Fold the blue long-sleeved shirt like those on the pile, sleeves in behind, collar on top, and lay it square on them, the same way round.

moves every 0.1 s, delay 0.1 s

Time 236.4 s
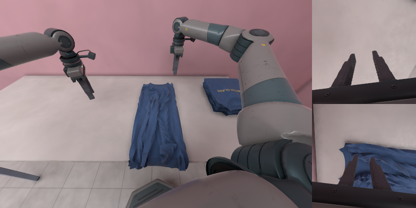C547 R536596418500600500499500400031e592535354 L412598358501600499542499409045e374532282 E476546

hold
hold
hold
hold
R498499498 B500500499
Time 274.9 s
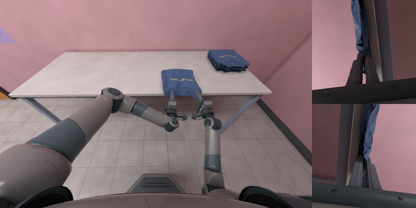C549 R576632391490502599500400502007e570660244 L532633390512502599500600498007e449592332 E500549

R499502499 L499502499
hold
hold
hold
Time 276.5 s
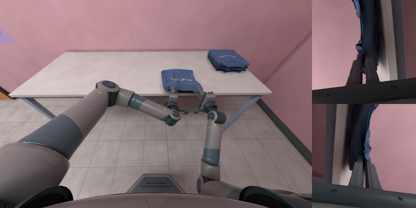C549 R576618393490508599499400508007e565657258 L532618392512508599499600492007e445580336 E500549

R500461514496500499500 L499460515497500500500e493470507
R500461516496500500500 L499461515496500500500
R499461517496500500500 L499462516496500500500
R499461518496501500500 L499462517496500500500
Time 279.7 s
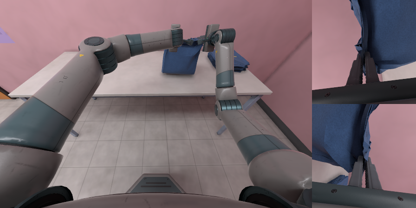C550 R576564450491532594497405531007e589600324 L532564449511531594496595469007e453542338 E500549

hold
hold
R499496498 L499497497
R499492498e499492501 L499492497e502493500
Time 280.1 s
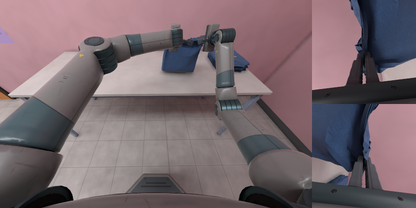C550 R576564449491532594497405531007e589600324 L532564449511531594496595469007e453542338 E500549

R499484498e499484501 L499483498e502485500
R499475498e499476501 L498474498e503477500
R499468498e499470502 L498468498e503474500
R498465498e499468503 L498466498e503472500
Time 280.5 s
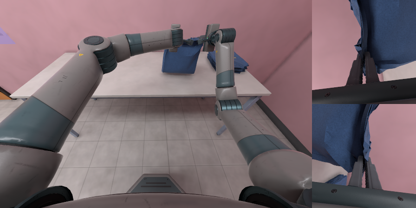C550 R576563449491532594497405531007e589599324 L532563449511531594496595469007e453540337 E500549

R498468499e499469502 L499468498e503473500
R499470499e499470502 L499470498e503474500
R499472499e499472501 L499472498e503476500
R499471498e499472501 L499471498e503476500
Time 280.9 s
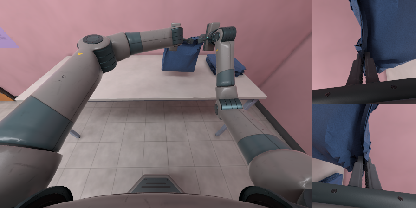C550 R576562449491532594497405531007e589599324 L532562449511531594496595469007e453540337 E500549

R499471498e499472501 L499471498e503476500
R499471498e499472501 L498471498e503476500
R499472498e499473501 L498473498e503476500
R499475498e499475500 L498475499e503478500
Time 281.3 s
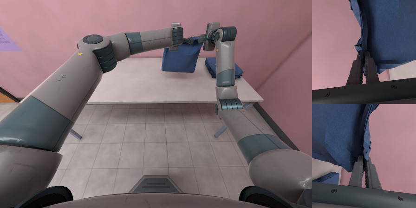C550 R576562449491532594497405531007e589598324 L532562448511531594496595469007e453539337 E500549

R498480499e499478499 L499480499e503481500
R499488499e499486499
Re498493500
L499498498
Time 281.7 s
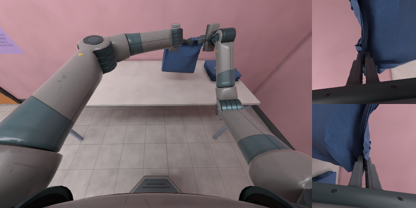C549 R576564449491532594497405531007e590600324 L532564449511531594496595469007e453541338 E500549

hold
hold
hold
hold
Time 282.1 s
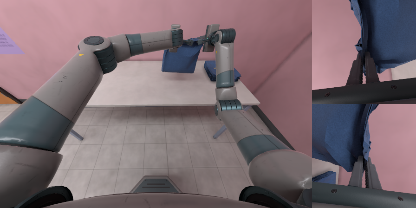C550 R576564449491532594497405532007e589600324 L532564448511531594496595469007e453541337 E500549

hold
hold
hold
hold
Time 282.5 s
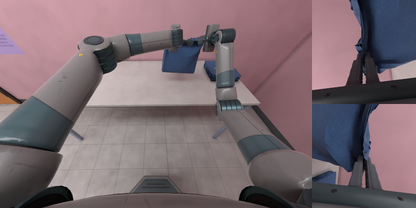C550 R576564449491532594497405531007e589600324 L532564449511531594496595469007e453541337 E500549

hold
hold
hold
B501499500
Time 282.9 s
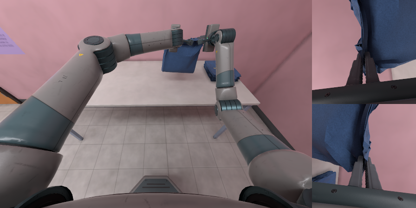C550 R576564449491532594497405531007e589600324 L532564448511531594496595469007e453541337 E500549

B503495500
B507488500
B511481500
B515475500
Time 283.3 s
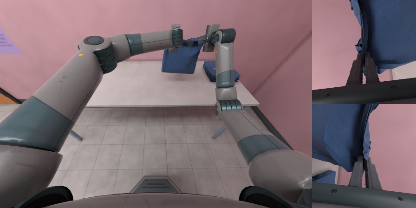C549 R576563450491531594497405531007e590600325 L532563449511531594496595469007e454541338 E500549

B518469500
B522463501
B525458501
R500498498 B527453500
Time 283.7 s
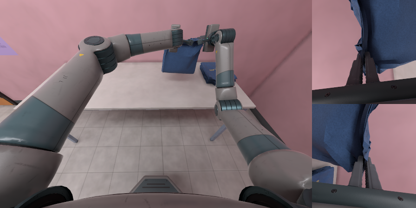C549 R576564450491532594497405531007e590600324 L532564449511531594496595469007e454541338 E500549

B530449500
B533445500
B534442500
B535440501
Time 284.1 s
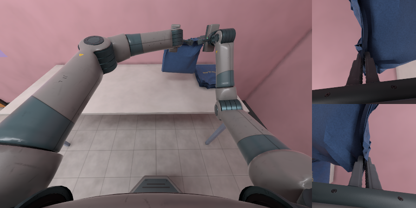C550 R576564449491532594497405532007e590600324 L532564449511531594496595469007e454541337 E500549

B537438501
B538436500
B538436500
B537437501
